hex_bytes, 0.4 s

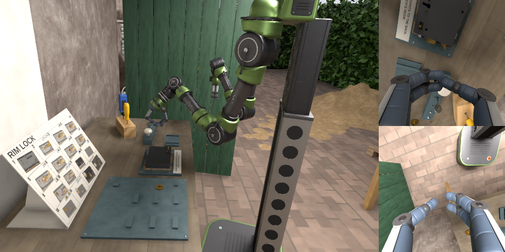R 198 434 1656, 0 100 0, -19 0 -98, 16, tips 0 -17 146, 12 16 147, -12 16 146. L -148 491 1212, -14 99 -3, -95 -14 -28, 0, tips 0 6 129, 12 -5 131, -12 -5 130. Base. Camera 616, 2 37 93, 100 -6 0

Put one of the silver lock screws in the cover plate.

8018047FE800800800E07800800800800800800800800800C9480780480081F69EFFF800800800800800800800800800800800800
